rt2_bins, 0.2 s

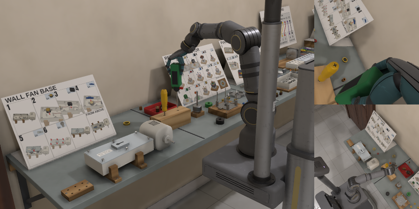R 518 -37 260, 0 0 -100, 90 44 0, 36, tips 13 15 104, 19 63 105, 3 64 105. Base. Camera -571 1056 703, 70 -62 -36, -68 -73 -5

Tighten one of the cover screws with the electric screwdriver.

0 133 134 141 128 128 112 188 128 128 128 128 128 128 128 128 128 128 128 128
